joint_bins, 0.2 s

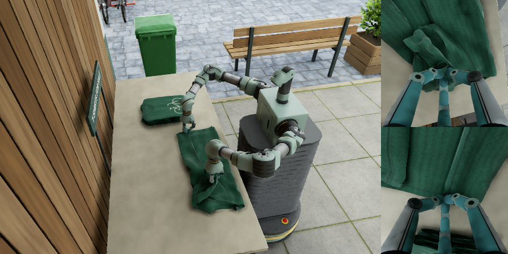R joints 103 43 -118 96 -107 81 -143, 528 -268 827, 3 0 -100, 98 -17 3, 0, tips 0 -9 144, 8 3 143, -4 4 143. L joints 117 44 -122 112 -101 84 -141, 460 233 898, 0 0 -100, -100 -4 0, 1, tips 0 10 144, 5 -5 143, -5 -5 143. Torso joints 281. Base. Camera 700 1183 2117, -10 -75 -65, -99 17 -4

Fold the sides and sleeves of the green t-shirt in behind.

128 128 128 129 128 128 129 36 128 128 128 128 128 128 128 128 128 125 130 127 136 123 124 132 37 128 128 128 128 128 128 128 128 128 128 128 128 128
